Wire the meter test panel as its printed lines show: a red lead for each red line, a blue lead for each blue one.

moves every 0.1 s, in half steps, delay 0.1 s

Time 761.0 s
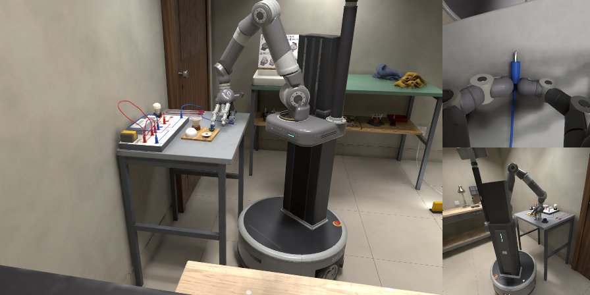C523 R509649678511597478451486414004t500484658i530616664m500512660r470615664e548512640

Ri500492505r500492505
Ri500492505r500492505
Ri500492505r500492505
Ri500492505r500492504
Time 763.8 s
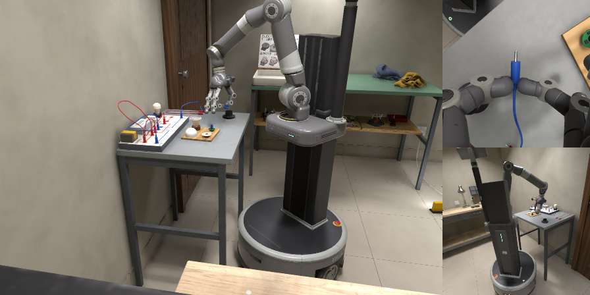C523 R502627678514597482418502443004t500484658i530595676m500511660r470597676e559509638

R460498502519570482500
R460500502520570484500e446522469
R460502502519570485500e444524465
R462502500520570486500
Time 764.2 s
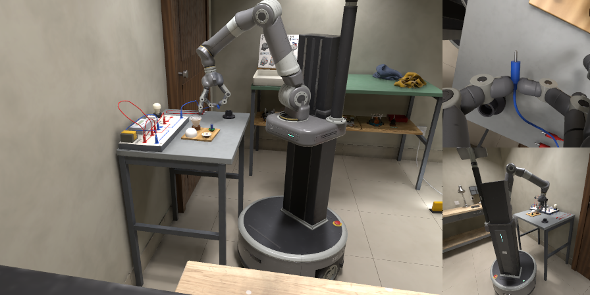C523 R493626679520597487402519496004t500484658i530595676m500511660r470596676e548512633

R462500503523570486500
R460500502523568486500
R460500502522568488500
R460500502523570489500
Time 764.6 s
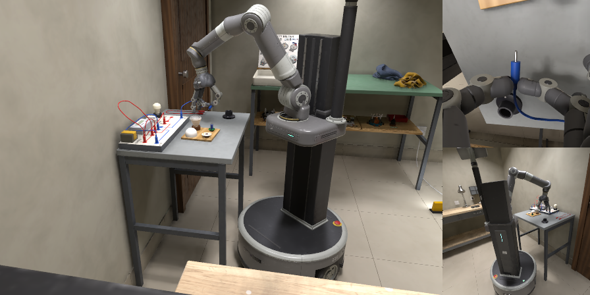C523 R485626679525597491417526550004t500484658i530595676m500511660r470596676e536519625

R460500502524570491500e446546458
R462502500527568491500
R462506503527568491500
R462512503527566494500
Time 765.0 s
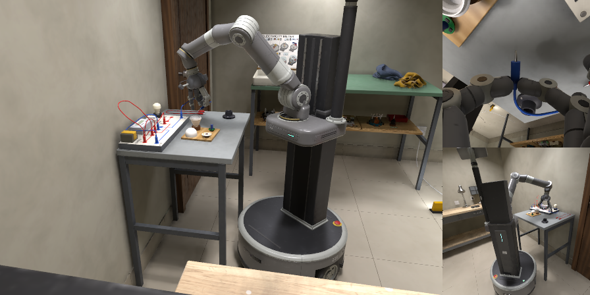C523 R476627680529596496459516590004t500484658i530595676m500511660r470596676e523530616

R462526503526564495500
R466538502526560495500
R473548504521548496500
R482548501516536499500e464562479
